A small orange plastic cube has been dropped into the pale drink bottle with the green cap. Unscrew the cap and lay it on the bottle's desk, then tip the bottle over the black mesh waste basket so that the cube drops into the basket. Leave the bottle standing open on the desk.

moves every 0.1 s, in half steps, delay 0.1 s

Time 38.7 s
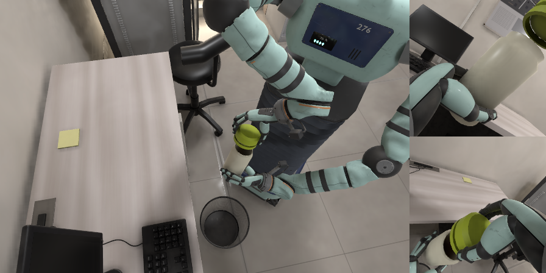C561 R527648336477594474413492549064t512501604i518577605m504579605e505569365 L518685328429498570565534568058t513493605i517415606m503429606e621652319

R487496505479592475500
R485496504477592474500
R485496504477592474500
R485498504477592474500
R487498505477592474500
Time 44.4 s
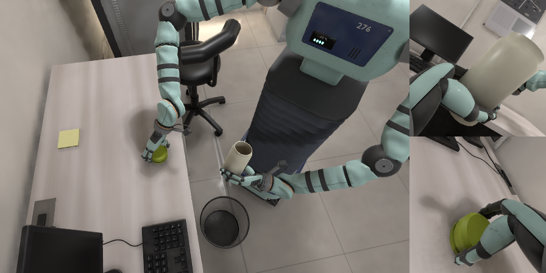C561 R453699345500600501427500432079t513494604i518585605m503586606e471615424 L518685328429498570565534568058t513493605i518415606m503429606e620651319

hold
hold
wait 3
R504492500
R504482500e497486497
R504470502498500499500
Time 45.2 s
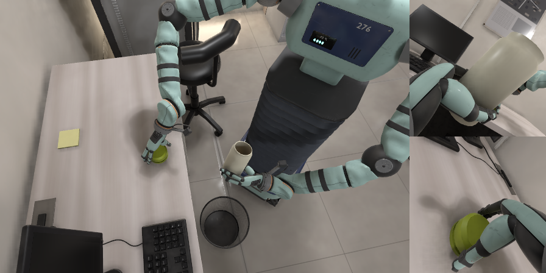C561 R453699345500600501427500432081t513489603i518590604m503589605e471615424 L518685328429498570565534568058t513493605i518415606m503429606e620651319

R506454501495498496500
R513446501491494491500
R522442504483490484500
R535448505474486475500
R546458506466480469500
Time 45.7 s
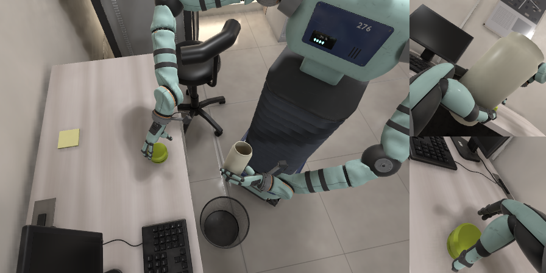C561 R456687345507600493430500429081t513489603i518589604m503589605e469607430 L518685328429498570565534568058t513493605i518415606m503429606e620651319

R550464506461476465500
R555468505458476461500
R559470501457476460500
R567472498457476460500
R578472494458476461500e499508488
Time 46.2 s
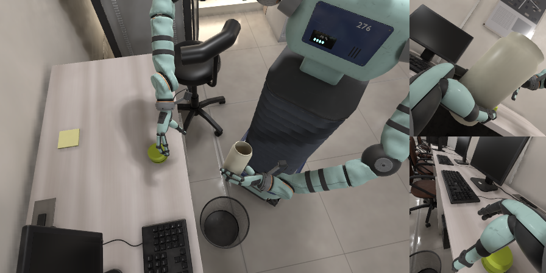C561 R471677344542583464445492417081t513489603i518589604m503589605e469601439 L518685328429498570565534568058t513493605i518415606m503429606e620651319

R593474490458476461500e503534488
R599478486458476461500
R601478482458476463500
R594482482463478465500
R577484485471482471500
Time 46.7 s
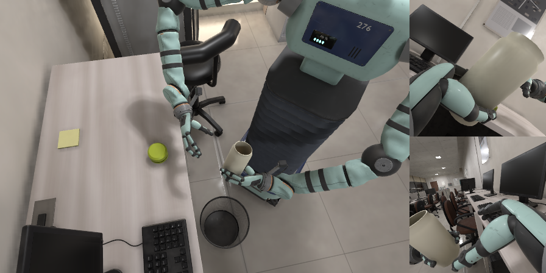C561 R498669340577542452460473413081t513489603i518589604m503589605e470610436 L518685328429498570565534568058t513493605i518415606m503429606e620651319

R555488490481488480500
R528494497489494491500
R509496500
hold
hold
